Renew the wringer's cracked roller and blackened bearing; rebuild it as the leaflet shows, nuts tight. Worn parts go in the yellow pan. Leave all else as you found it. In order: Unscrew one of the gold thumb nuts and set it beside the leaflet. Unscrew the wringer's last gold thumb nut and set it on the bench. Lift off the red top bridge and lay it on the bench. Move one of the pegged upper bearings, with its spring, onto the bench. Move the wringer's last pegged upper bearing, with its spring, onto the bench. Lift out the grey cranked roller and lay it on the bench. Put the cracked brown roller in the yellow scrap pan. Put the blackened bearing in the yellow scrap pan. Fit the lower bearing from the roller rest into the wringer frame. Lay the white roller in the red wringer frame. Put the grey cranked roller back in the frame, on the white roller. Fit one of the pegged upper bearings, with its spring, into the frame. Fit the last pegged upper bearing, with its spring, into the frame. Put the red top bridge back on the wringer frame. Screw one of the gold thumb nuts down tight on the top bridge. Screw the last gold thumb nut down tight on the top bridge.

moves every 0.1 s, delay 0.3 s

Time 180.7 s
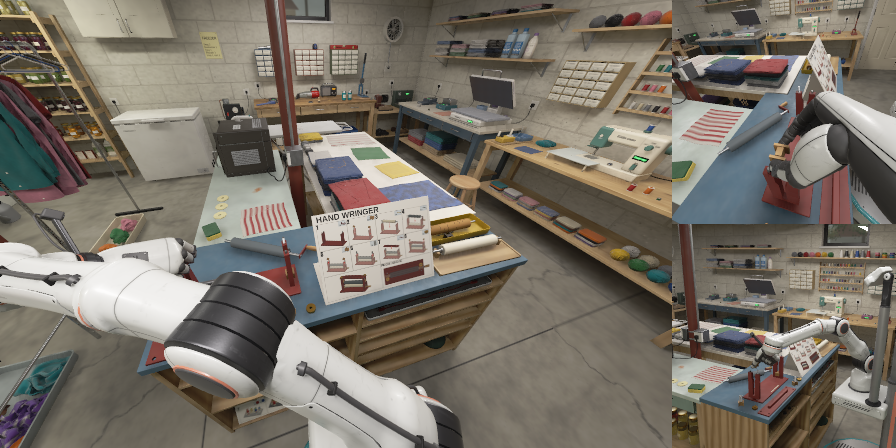C538 R394614357482577561595499530013t522542677i522588678m509564589r486561579l469559572e475562279

R501499499500500501500t501506499i501494499m500500501l501500501
R501503498t501504499i501495499m500499503r500499502l501499502
R501511499500501502500m500499504r500499503l501499503
R501519499500501503500m500499504r500499503l501499503
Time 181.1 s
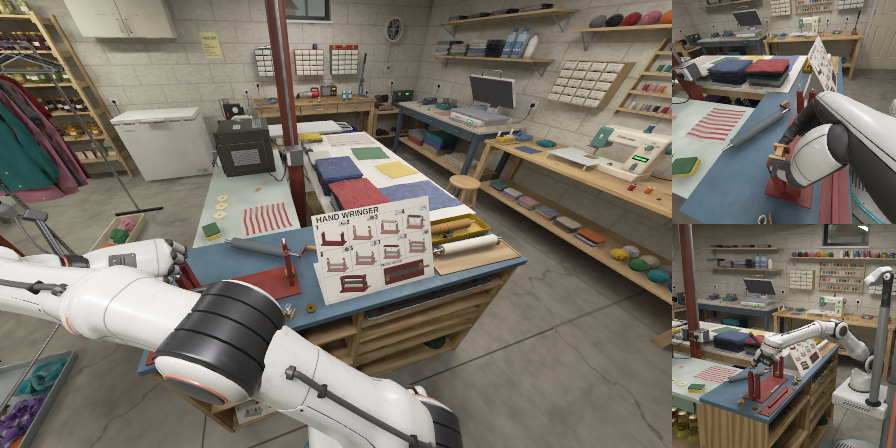C538 R391613356481576562595499530013t522542677i522588678m509564589r486561579l469559572e473564279

R502524499r500499502
R502525499t501506499i501493498
R501525499499500500500t501507499i501492498m500501500
R501522499t500505499i500494498
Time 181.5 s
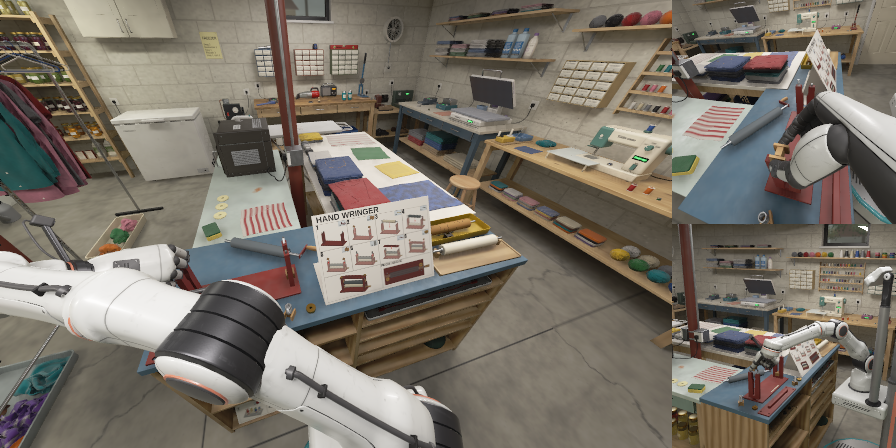C538 R391618356480576562596502529014t522541677i522589679m509563593r486560582l469558575e473564279

R501517500m500500501
R500513500t501504499
R500513499
R500515499t500505499i501492498
